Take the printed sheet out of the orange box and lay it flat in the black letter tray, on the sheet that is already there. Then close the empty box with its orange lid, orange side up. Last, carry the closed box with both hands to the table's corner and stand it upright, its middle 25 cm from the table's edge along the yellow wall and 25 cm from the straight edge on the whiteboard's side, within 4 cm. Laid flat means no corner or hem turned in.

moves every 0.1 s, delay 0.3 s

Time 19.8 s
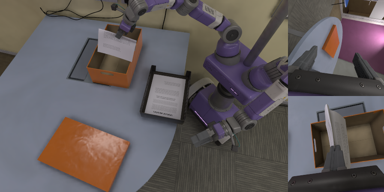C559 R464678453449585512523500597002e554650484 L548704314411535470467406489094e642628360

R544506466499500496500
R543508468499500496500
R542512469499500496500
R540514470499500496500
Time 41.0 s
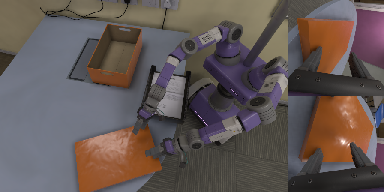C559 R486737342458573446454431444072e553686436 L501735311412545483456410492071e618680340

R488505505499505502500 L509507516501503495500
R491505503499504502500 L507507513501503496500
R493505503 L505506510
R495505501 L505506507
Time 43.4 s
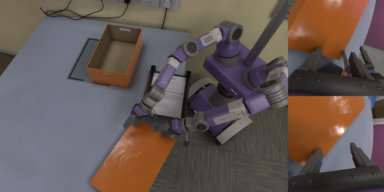C559 R476736348441566454448425459072e554686434 L513735340419558502442419503071e621658347

R501505496499502501500 L504506516501504497500
L503506512
R501505497 L502506507
hold
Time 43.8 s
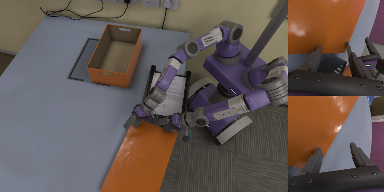C559 R476736347438565456448424462072e555685433 L515736348421561506439421507071e622656348

L501505505
L501505504
hold
hold
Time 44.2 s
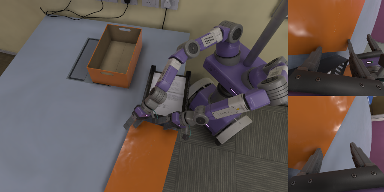C559 R476736347437565457448424462072e555685433 L515736349422562507439421507071e621655349

L503499502
L506492501502500499494
L510482496501500501500
L513476489501500504500
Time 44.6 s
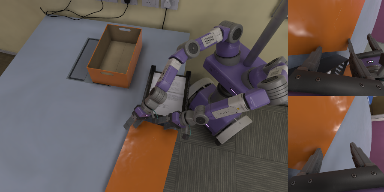C559 R476736347437565456448424462072e555685433 L516736350422562507438422507072e622654349

L515485475501500509500
L517499459502500514500
R500505498 L518507452502500517500e523522473
L518508451502500518500
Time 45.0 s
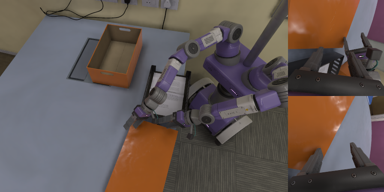C559 R476736347437564456448424462072e555685432 L521728345418557508443418506065e631652344

L517507450501500518500
L518506450502500518500
L518506450502500518500
L518507451502500518500
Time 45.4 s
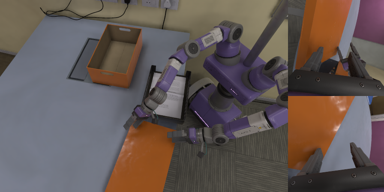C559 R476736347437565456448424462072e555685432 L528730327408537509463407504065e638659335

L517509454501500516500
L514513460501499514500
L504522474501499510500
L494531489
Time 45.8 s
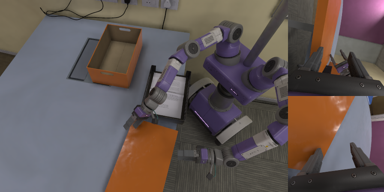C559 R476736347437565456448424462072e555685432 L536733304401509510491400501065e644679326

L487532498
L484528500
L480518501
L476507502
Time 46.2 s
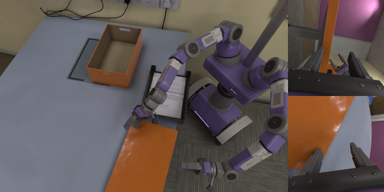C559 R476736347437565456448424462072e555685432 L535744297400500510500400500065e640696326

L475501502
L476501501500500500500
L479501501
L484501501500500500460
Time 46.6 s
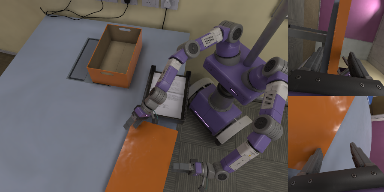C559 R476736347437565456448424462072e555685432 L527748298400500510500400500065e633703330

L491500500500499500460
L497501499500499500460
L499500499
L499501500500500500460
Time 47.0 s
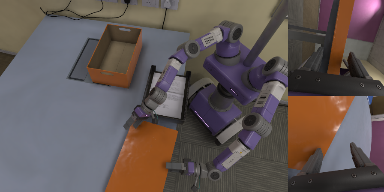C559 R476736347437565456447424462072e555685432 L519749298400500510500400500065e625709335

L499501500500500500462
hold
hold
R500503498499500500497
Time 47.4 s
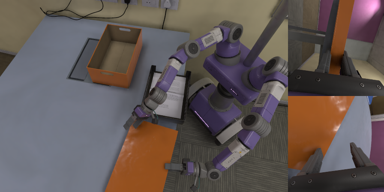C559 R476736347437565456448424462072e555685432 L519748298400500509500400500028e625709335

R502498499
R504490501500500500486
R507474505 L500501500
R510460508500500500487
R513451510
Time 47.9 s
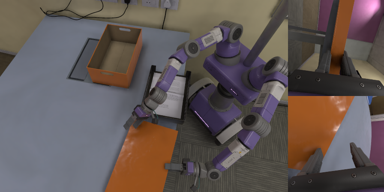C559 R476736346438564456447424463069e555685433 L519748298400500509500400500028e625709335

R515447510500500500489
R514448510
R512455509500500499496
R509468506
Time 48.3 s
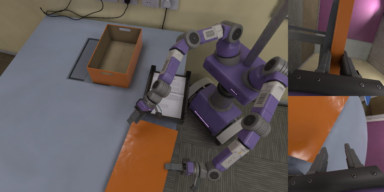C559 R480721349437564456448423463045e554671439 L519748298400500509500400500028e625709335

R506480503
hold
R500498500
hold
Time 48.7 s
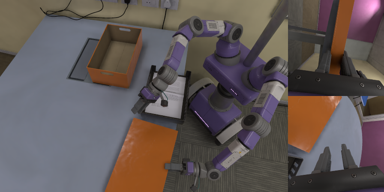C559 R486701353437564456447424463030e556658446 L519748298400500509500400500028e625709335

hold
R500500500
R498499502500500501500
R494498507500501502500e502494505
R488496516499502503500e501490510
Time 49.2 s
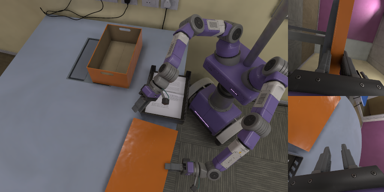C559 R486700353438565456447424463030e557658446 L519748298400500509500400500028e626709335

R483494525499502504500e501487517
R478494536500503504500e501484523
R474494546500503505500e502481528
R472494558499504505500e505478533
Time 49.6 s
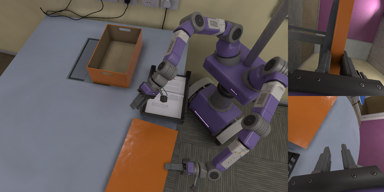C559 R483699358435562457449422464030e557656448 L519748298400500509500400500028e625709335

R472497572499506504500e508476538
R474499584500507502500e512474540
R478502596500508500500e517473542
R486504606498510498500e523473543
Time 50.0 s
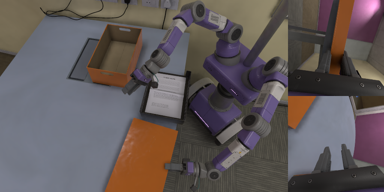C559 R472696380428557460453418468030e558648460 L519748298400499509500400500028e626709335

R496506614497512496500e528474543
R508507619495513495500e533474541
R520508619493515494500e538476538
R533509613491516492500e541478533
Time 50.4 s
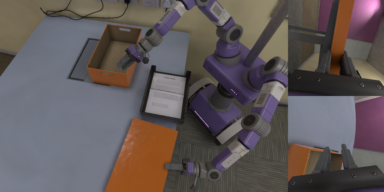C559 R465697429423557470448418477030e569634482 L519748298400499509500400500028e625710335

R543509604489516492500e543481528
R550508592487516493500e543484523
R553507578486516495500
R553505563485515496500
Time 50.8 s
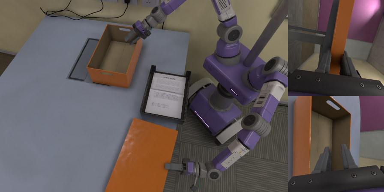C559 R478700477423561480437422501030e586624496 L519748298400500509500400500028e625709335

R549504549486513496500
R542503536487511497500
R534502525489509498500
R525501517492507499500
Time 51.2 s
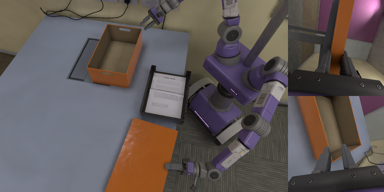C559 R501702505423562483437429532030e604619502 L519748298400500509500400500028e625709335

R515501510496504500500
R506501503498501500500
R501501501
hold
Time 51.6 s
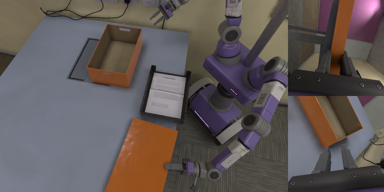C559 R512702513422560484440435547030e612618503 L519748298400500509500400500028e625709335

hold
hold
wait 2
R499500499
hold
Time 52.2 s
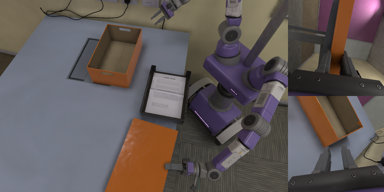C559 R513702514422560483440435547030e612618503 L519748298400500509500400500028e626709335

hold
R500506502501501500500 L500497500
R500513504501502499500 L500491500
R500520507501502499500 L500480500
R500525509502502499500 L500471500
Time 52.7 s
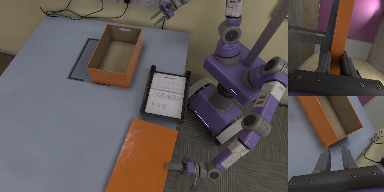C559 R513703514422560484440435547030e611618503 L519748298400500509500400500028e626709335

R500527510502503499500 L500464500e509471491
R500526509502503499500 L500460500e509469492
R500526509502503499500 L500457499e508468495
R499525509502503499500 L499457501e507469497
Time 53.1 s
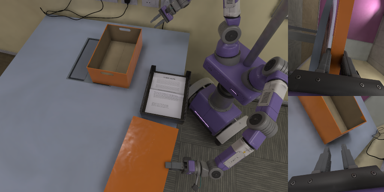C559 R513713517422562488441435548030e603620504 L519738298400501509499400500028e629698332

R499522508502502499500 L498461507500501501500
R500517506 L497465515
R501509503501501500500 L494469527
L491473537500500501500
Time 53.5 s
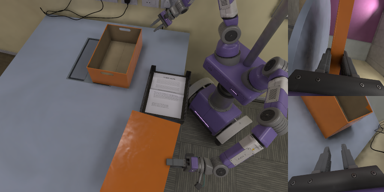C559 R512723521423563493442435548030e593623505 L519720299400501509499400500028e632684330

L490477542
L490477543500501501500
L489477544
L489477545
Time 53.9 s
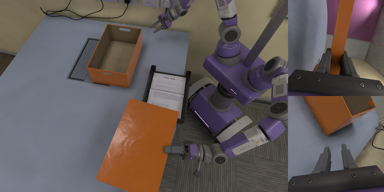C559 R512726522423563494442434548030e591624505 L516710311400500509500400500028e635674331

L489479546
L489481546
L489483546
L489484547
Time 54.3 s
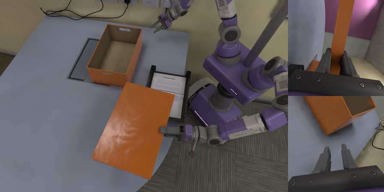C559 R512726522423564494442434548030e591624505 L511699332400500509500400500028e635662335

L488487548
L488490549500499500500
L488493550
L488494551500499501500
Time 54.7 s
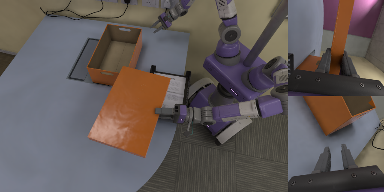C559 R512726522423564494442434548030e591624505 L507693352400500510500400500028e630655342

L487497552500499501500e478493525
L487499553e477496526
L487500553499499500500e477498528
L487500553e477499530
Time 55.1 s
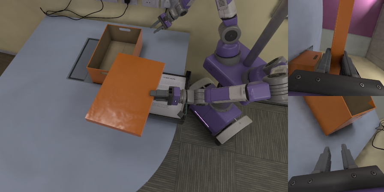C559 R512726521423564494442434548030e591624505 L502690374400500507500400500028e621650353

L487500554500499500500e477501531
L487500553e477503533
L488500553500499501500e478504534
L488500553500499501500e479506535
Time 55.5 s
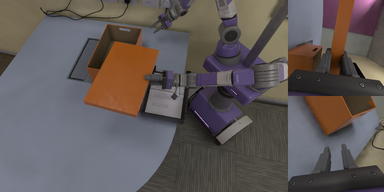C559 R512726522423564494442434548030e591624505 L496691397400501506499400501028e611649366

L488500554500499500500e481508537
L487500554500499500500e482510538
L487500554e484511540
L488500553500499501500e485514541
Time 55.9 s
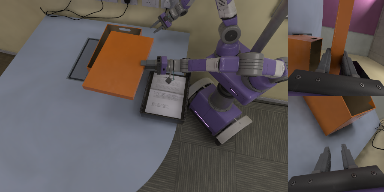C559 R512726522423564494442434548030e591624505 L491691420400501503499400501028e602651382

L488501553e487517542
L488499553499499501500e489519543
L488500551e492520544
L489500548500499500500e494522543
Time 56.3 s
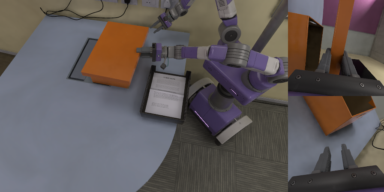C559 R512726522423564494442434548030e591625505 L486691443400501502499400501028e596657399

L491500540e496521537
L493499532e497519530
L495499521500500501500e499515521
L497499513e500510512
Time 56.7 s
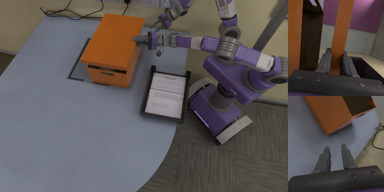C559 R512726522423564494442434548030e591624505 L481692463400501500499400502028e594666417

hold
L499499501
hold
hold
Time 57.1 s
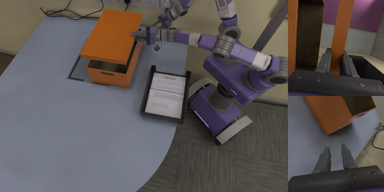C559 R512726522423564494442434548030e591624505 L480691469400501500499400502028e594670423

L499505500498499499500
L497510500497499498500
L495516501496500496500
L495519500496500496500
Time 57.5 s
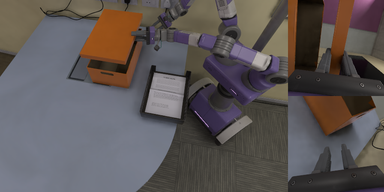C559 R512726522423564494442434548030e591624505 L479692469400502499498400503028e594671424

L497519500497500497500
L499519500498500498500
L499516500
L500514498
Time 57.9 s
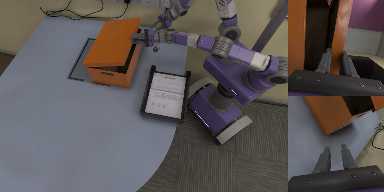C559 R512726522423564494442434548030e591624505 L477699469400506499494401508027e593675426

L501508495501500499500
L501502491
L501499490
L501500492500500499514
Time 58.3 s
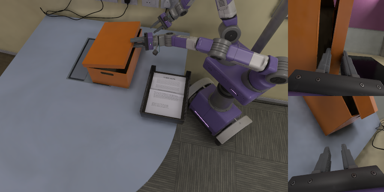C559 R512726522423564494442434548030e591625505 L477705469400508499492401508028e592677426

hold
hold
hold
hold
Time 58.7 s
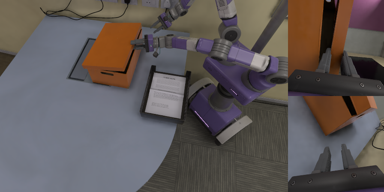C559 R512726522423564494442434548030e591624505 L478705466400509499491401508029e592675423

hold
L501500499
L503500498501500499500
L506500496502499499500
L508501495502499499500
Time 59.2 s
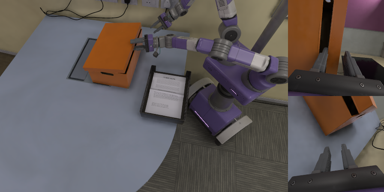C559 R512726522423564494442434548030e591625505 L478705466400509499491401508042e592675423

L510501494502500498500
L511502493502500498500
L512501493
L514502493e501490486
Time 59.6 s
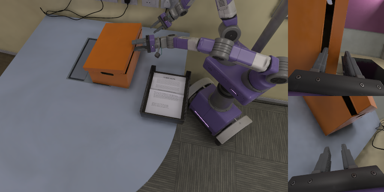C559 R512726522423564494442434548030e591625505 L481706464401511499489401505042e592671419

L516502492
L520501491
L522501490
L519500492
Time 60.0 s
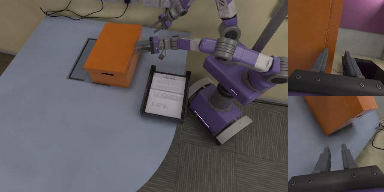C559 R512726522423564494442434548030e591625505 L486706461401512499488401504042e593667415

L512501494
L506501497
hold
hold
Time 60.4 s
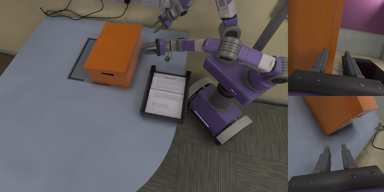C559 R512726521423564494442434548030e591625505 L495706457401512499488401504042e595660409

hold
Le502497504
Le506490515
Le510486523
L500499501e512486527
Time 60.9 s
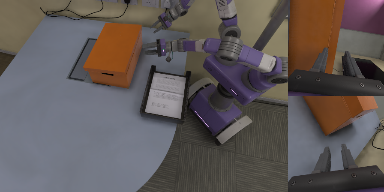C559 R512726521423564494442434548030e591625505 L495707457401512499488401504042e595659410

Le513488528
Le513490528
Le513493529
Le514496529
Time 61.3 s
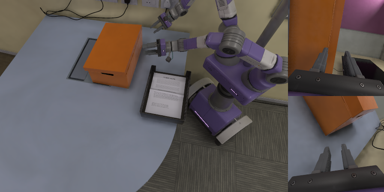C559 R512726522423564494442434548030e591624505 L495707457401512499488401504042e600654420

Le514498529
Le514500529
Le514502529
Le514506529
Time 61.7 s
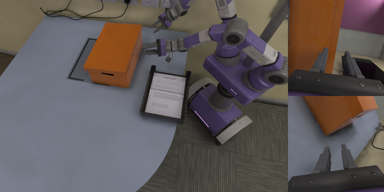C559 R513726522423564494442434548030e591625505 L495706457401512499488401504042e606652432

Le514508529
Le514510528
L500500500e513512527
Le512515525
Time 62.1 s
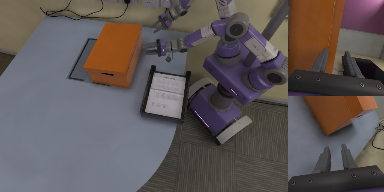C559 R512726522423564494442434548030e591625505 L495706457401512499488401504042e612654444

L497496501500501499500e508508514
L494492503501502497500e502499501
L489485506502503494500
L484480510502505490500
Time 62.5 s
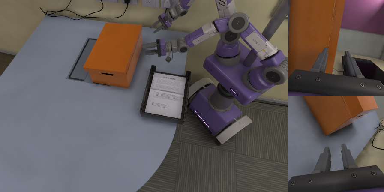C559 R512726522423564494442434548030e591625505 L495706457401512499488401504042e616659454

L480478511501506490500
L478480510501506492500
L475489509501504494500
L472498508
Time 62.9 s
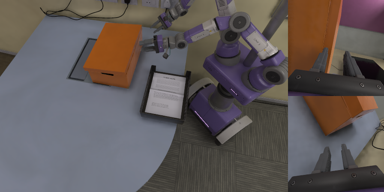C559 R512726522423563494442434548030e591624505 L490699460403522505478403503042e614655448

L472505508
L473506507
L481509506
L492513504
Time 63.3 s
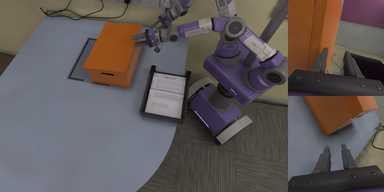C559 R512726522423564494442434548030e591624505 L479696464405529509471404503042e606666446

R500500500 L499511501
L503508500
L505505499
L507505498
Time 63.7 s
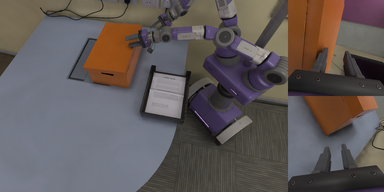C559 R512726521423564494442434548030e591624505 L472700466405529509471404503042e601676444

L508504497
L508504498500500498500
L506505498
L503504499
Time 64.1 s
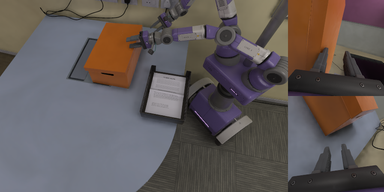C559 R512726521423564494442434548030e591624505 L474701465404528510472404503041e603672446

hold
hold
L501499500
L502494498
